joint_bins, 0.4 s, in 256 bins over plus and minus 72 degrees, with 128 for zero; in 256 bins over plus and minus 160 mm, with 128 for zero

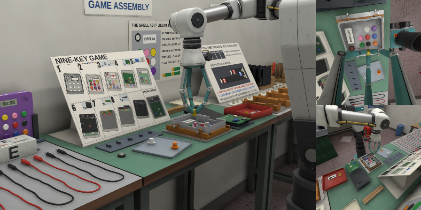R joints 111 37 -107 110 -79 80 107, 438 -71 869, -6 -1 -100, -80 59 4, 8, tips 0 -10 199, 9 6 199, -9 5 199. Torso joints 266. Camera -252 887 1151, 65 -73 -22, -75 -67 1

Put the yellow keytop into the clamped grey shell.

125 139 124 125 125 126 129 0 128 128 128 128 128 128 128 128 128 131
